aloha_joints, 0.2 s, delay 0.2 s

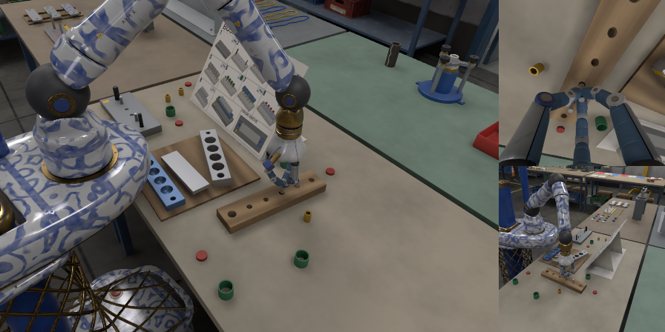R joints 21 44 -26 104 30 38 -136, 416 -304 69, 1 -1 -100, 32 95 0, 4, tips 0 -9 145, 7 4 146, -10 6 146. Torso joints 576. Base. Camera -172 -701 707, 58 50 -64, 68 -73 3
[0.359, 0.777, -0.458, 1.811, 0.527, 0.666, -2.372, 0.03, 0.000, -0.009, 0.145, 0.007, 0.004, 0.146, -0.010, 0.006, 0.146, 0.576, 0.000, 0.000, 0.000]

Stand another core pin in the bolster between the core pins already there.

[0.230, 0.652, -0.487, 1.957, 0.496, 0.640, -2.283, 0.01, 0.000, 0.005, 0.137, -0.011, -0.006, 0.133, 0.009, -0.005, 0.133, 0.577, 0.000, 0.000, 0.000]
